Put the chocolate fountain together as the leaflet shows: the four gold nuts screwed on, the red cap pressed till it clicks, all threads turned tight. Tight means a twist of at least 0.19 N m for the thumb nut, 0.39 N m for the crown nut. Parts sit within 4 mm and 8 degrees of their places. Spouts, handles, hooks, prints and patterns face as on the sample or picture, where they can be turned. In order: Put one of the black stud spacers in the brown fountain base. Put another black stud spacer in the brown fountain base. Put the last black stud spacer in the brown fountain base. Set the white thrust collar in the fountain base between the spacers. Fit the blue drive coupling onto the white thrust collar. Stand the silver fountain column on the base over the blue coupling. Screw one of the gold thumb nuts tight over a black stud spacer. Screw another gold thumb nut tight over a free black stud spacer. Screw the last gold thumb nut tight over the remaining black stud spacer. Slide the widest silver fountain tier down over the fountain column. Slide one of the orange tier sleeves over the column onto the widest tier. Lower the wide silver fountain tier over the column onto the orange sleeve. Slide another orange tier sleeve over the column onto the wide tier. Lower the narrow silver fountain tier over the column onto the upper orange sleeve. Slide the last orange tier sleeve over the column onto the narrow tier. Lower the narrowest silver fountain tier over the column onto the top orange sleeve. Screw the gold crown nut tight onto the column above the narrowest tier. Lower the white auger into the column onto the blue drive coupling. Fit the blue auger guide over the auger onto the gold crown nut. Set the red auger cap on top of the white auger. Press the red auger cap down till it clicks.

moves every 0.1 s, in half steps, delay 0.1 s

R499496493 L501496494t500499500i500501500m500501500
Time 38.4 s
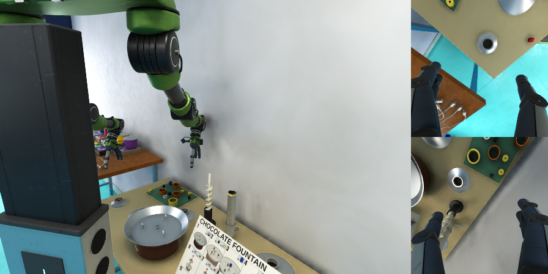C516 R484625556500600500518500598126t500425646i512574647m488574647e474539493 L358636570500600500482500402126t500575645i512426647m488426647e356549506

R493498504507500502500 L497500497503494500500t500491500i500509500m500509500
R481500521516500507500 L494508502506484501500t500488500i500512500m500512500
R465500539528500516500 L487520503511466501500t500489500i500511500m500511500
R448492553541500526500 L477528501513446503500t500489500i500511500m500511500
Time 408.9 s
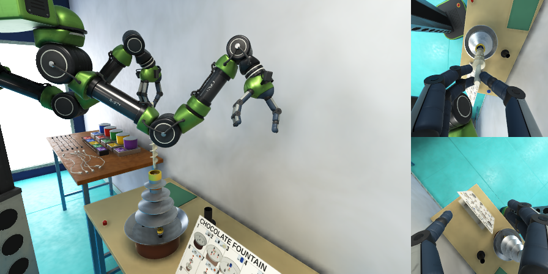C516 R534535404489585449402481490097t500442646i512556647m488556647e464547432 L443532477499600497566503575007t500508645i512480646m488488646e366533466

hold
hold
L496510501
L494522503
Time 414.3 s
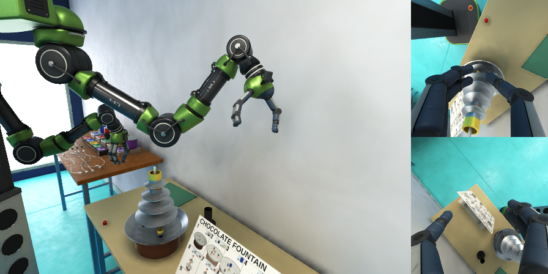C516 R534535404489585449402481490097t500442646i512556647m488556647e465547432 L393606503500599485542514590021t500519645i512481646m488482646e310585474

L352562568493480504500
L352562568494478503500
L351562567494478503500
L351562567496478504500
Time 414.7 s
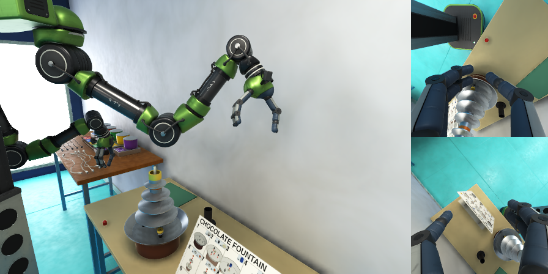C516 R534535404489585449402481490097t500442646i512556647m488556647e465547432 L370616514500598480531519593021t500519645i512481646m488482646e292589472

L351562567496478504500
L351562567496478504500
L351562567497478503500
L351562567497478503500
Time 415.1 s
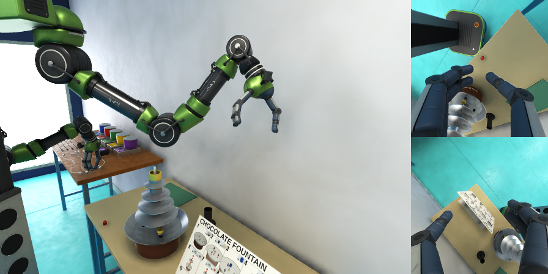C516 R534535404489585449402481490097t500442646i512556647m488556647e465547432 L347626525501597477519522596021t500519645i512481646m488482646e280590466

L352562565497478503500
L359558561497480503500
L370554555497482503500
L396542544500484503500
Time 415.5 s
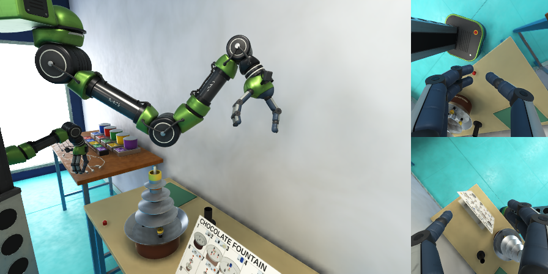C516 R534535404489585449402481490097t500442646i512556647m488556647e465547432 L325636535502597475508525597021t500520645i512481646m488482646e276590460

L421532532500488503500
L451520519
hold
hold
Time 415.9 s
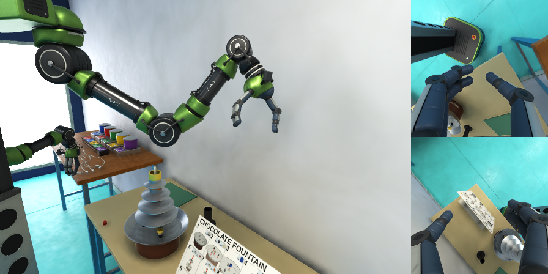C516 R534535404489585449402481490097t500442646i512556647m488556647e465547432 L312641541503597474501526597021t500520645i512481646m488482646e277590458

hold
hold
hold
B500496500
B499490500
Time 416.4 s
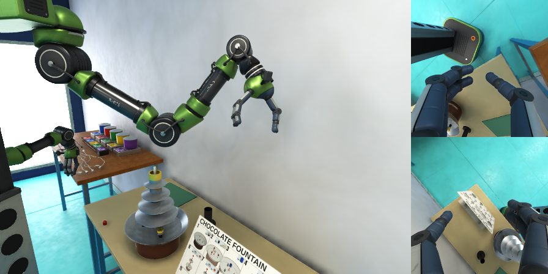C516 R534535404489585449402481490097t500442646i512556647m488556647e465547432 L310642541503597475500525597021t500520645i512481646m488482646e277590458

B498482500
B497475500
B497467500
B497461500
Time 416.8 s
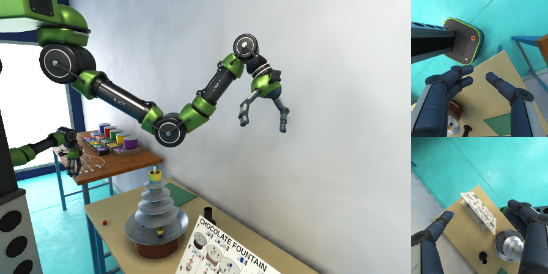C516 R539534402489585449402482490097t500442646i512556647m488556647e471547429 L315642539503597475500525597021t500520645i512481646m488482646e283590456

B496456500
B495451500
B495447500
B495444500
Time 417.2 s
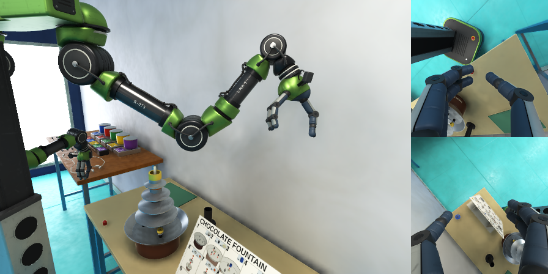C516 R560535394489585449402481490097t500442646i512556647m488556647e487547422 L335642531503597475500525597021t500520645i512481646m488482646e299590449

B494442500
B494440500
B494439500
B494440499
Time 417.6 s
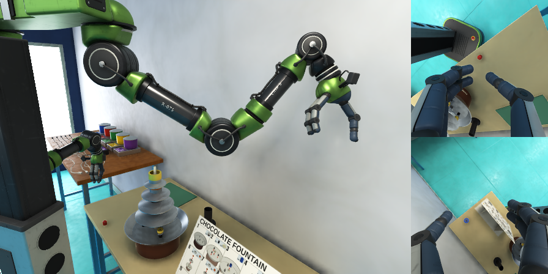C516 R583535384489585449402481490097t500442646i512556647m488556647e510547413 L358642522503597475500525597021t500520645i512481646m488482646e322590440

B494442499
B495445500
B496448500
B496452500
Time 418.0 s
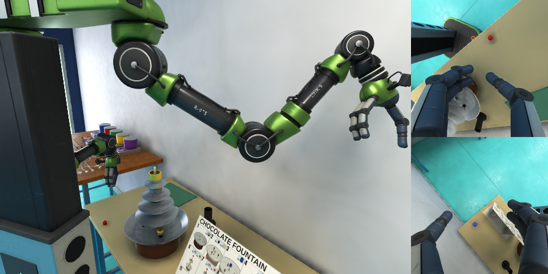C516 R606535375489585449402481490097t500442646i512556647m488556647e533547404 L381642512503597475500525597021t500519645i512481646m488482646e345590430

B496456500
B496462500
B497469500
B498476500
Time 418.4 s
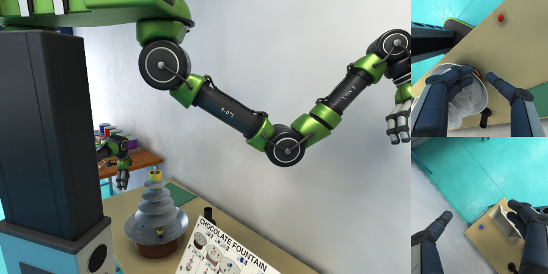C516 R622535368489585449402481490097t500442646i512556647m488556647e550547397 L398642506503597475500525597021t500519645i512481646m488482646e362590423

B498483500
B499491500
hold
hold
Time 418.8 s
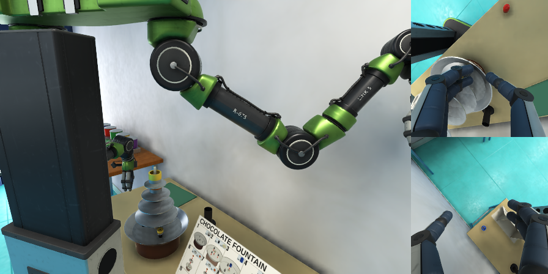C516 R628535365489585449402481490097t500442646i512556647m488556647e557547394 L403642503503597475500525597021t500520645i512481646m488482646e370590420

hold
hold
hold
R497516500503498500500t500503500i500498500m500497500
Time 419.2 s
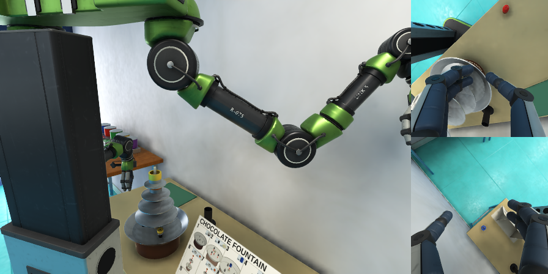C516 R627534366489585449402481490097t500442646i512556647m488556647e557547394 L402642504503597475500525597021t500520645i512481646m488482646e369590420

R489534509504494501500t500511500i500489500m500488500
R479564519507490501500t500511500m500488500
R471592527511486503500t500511500i500489500m500488500
R464620534514482503500t500504500i500496500m500495500
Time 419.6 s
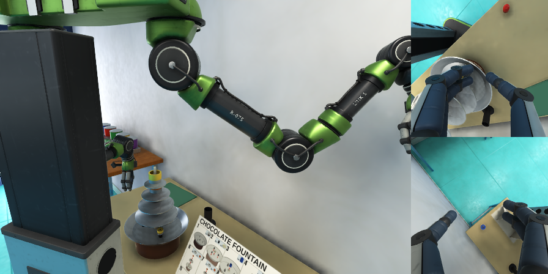C516 R626541368490586451403481486078t500452646i512548647m488546647e555550394 L403642503503597475500525597021t500520645i512481646m488482646e370590420

R459638539516480504500t500504500i500496500m500495500
R458650540518478504500t500501500i500499500m500499500
R457654542518478504500t500509499i500494499m500494499
R455656543518478504500t500503500i500497500m500499500
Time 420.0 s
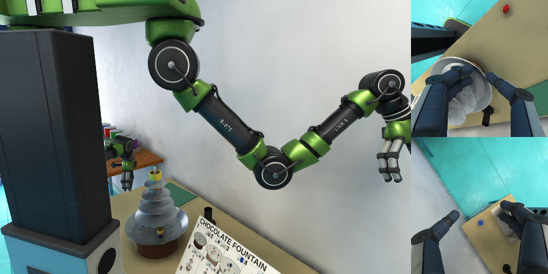C516 R621562374493590457405481474070t500456646i512544647m488542647e544563394 L403642504503597475500525597021t500520645i512481646m488482646e370590420

R454656544518478504500t500508499i500494499m500493499
R454656544518478504500t500498500i500499500m500501500
R454654544520478503500t500498500
R454654544520478503500m500503501
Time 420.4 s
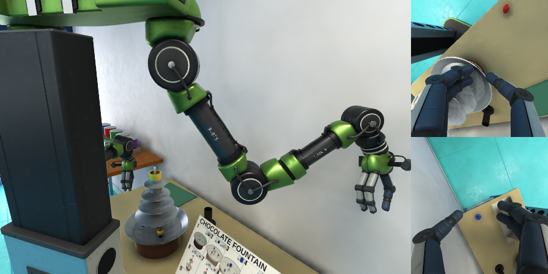C516 R614587381496594465410481461060t500461645i512539646m488538646e529576395 L403642503503597475500525597021t500519645i512481646m488482646e370590420

R454654544520478503500
R454656544520478503500i500501500
R452656543520478503500
R452656543520478503500
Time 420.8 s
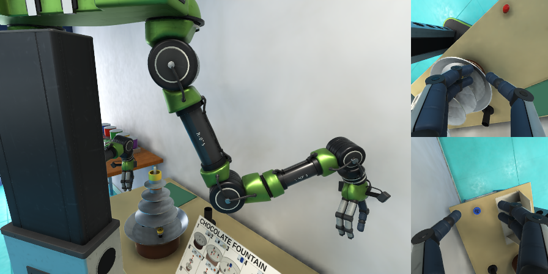C516 R608612388498597474415484449065t500459645i512540646m488540647e514583395 L403642503503597475500525597021t500519645i512481646m488482646e370590420

R452654543520478503500
R454654542520478500500
R454654542520480500500
R454656542520480500500
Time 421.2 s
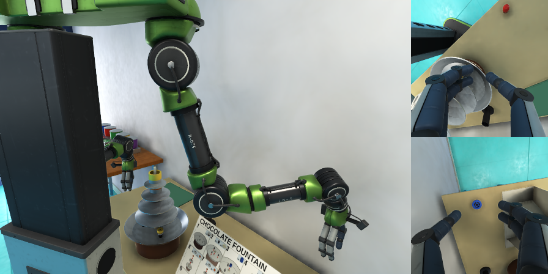C516 R602633395499599483422488439065t500458645i512540646m488540647e503587395 L403642504503597475500525597021t500519645i512481646m488482646e370590421

R455656540518482501500
R458658537517482500500
R461656534517482500500
R468648527514484500500
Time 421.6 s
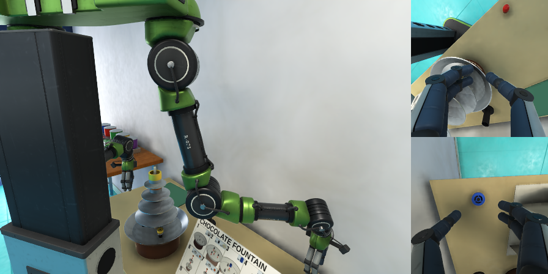C516 R595661402499600494429495429065t500458645i512540646m488540647e498588395 L403642504503597475500525597021t500519645i512481646m488482646e370590421

R475632520513486498500
R483602512
R490572504
R494540500
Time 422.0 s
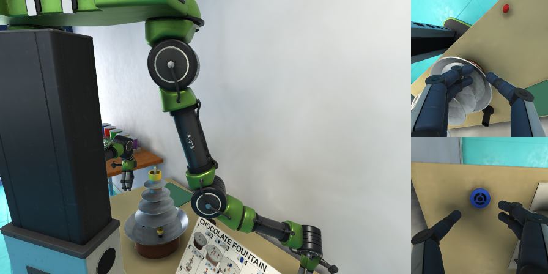C516 R591681406499600500435499424065t500458645i512540646m488540647e502588395 L403642504503597475500525597021t500520645i512481646m488482646e370590420

hold
hold
hold
hold
R501510496t500504500i500496500m500496500
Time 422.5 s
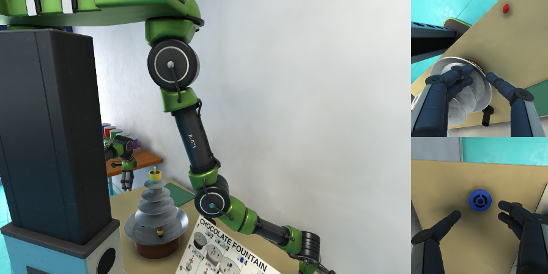C516 R591685406500600500435500424065t500458645i512540646m488540647e504587395 L403642504503597475500525597021t500520645i512481646m488482646e370590420

R504524493t500503500i500497500m500498500
R504540493t500503500i500497500m500497500
R503550494t500503500i500498500m500497500
R501548496t500507499i500495500m500494499
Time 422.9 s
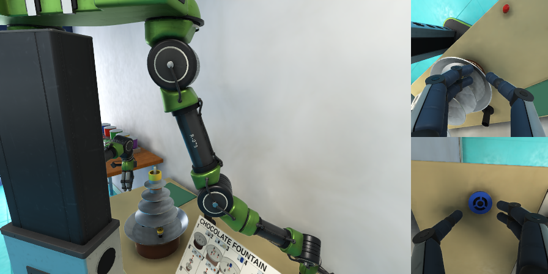C516 R591688405500600500435500424060t500461645i512538646m488538647e507586395 L403642504503597475500525597021t500520645i512481646m488482646e370590421

R499540496t500502500i500498500m500498500
R497526497t500499500i500500501m500501500
Ri500502500m500502500
hold
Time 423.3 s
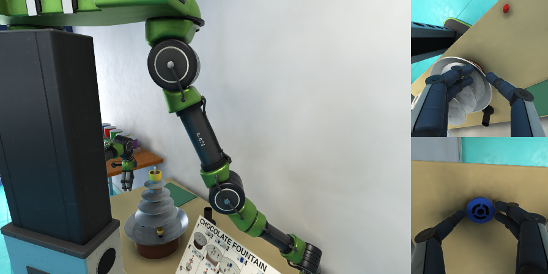C516 R592695405500600500435500424053t500465645i512535647m488535647e515583394 L403642504503597475500525597021t500519645i512481646m488482646e370590421

hold
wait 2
Rt500505500i500495500m500495500
hold
R497500500i500495500
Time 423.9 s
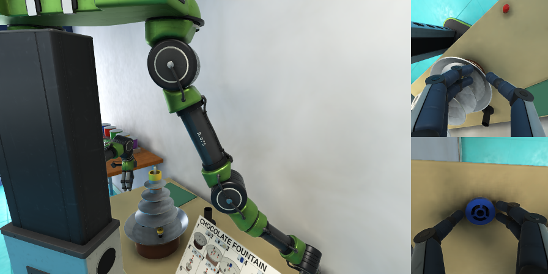C516 R592696405500600500435500424053t500464645i512535647m488535646e516583394 L403642504503597475500525597021t500519645i512481646m488482646e370590421

Rt500505500i500495500m500495500
Rt500505500i500495500m500495500
R499496499t500499500i500499500m500499500
R499488499t500503499i500498499m500498499
R499478499t500507498i500495499m500495499
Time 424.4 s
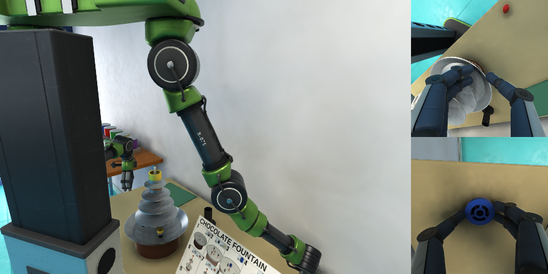C516 R592696405500600500435500424047t500467646i512531647m488531647e516583394 L403642504503597475500525597021t500519645i512481646m488482646e370590421

R499470499t500511498i500493499m500493499
R499466499i500493499m500493499
R496474499i500492499m500492499
Rt500509498
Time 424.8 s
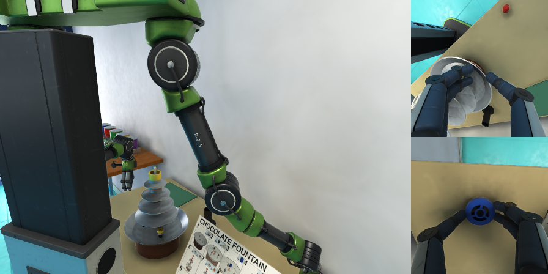C516 R592693405500600500435500424045t500469645i512531647m488531647e511584394 L403642504503597475500525597021t500519645i512481646m488482646e370590421

hold
hold
hold
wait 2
R497486500500496500500
